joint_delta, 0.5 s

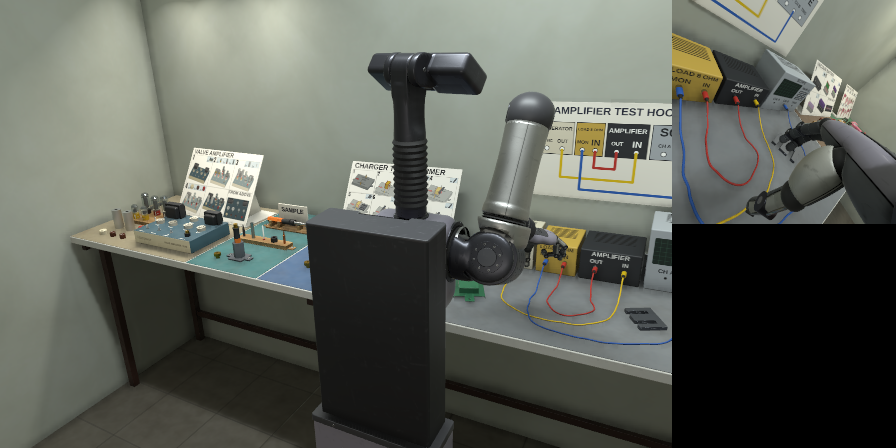R joints 156 6 15 136 73 49 -15, 450 -179 167, 30 -2 -95, 54 -82 19, 68, tips 12 -2 105, 20 79 105, 5 79 106, -8 34 56. Torso joints 751. Base. Camera -893 -421 766, 79 50 -35, 51 -86 -6

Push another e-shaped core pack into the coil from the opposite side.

R509543411511309454465499t500500500i500500501m500500500r500500499 B500500500
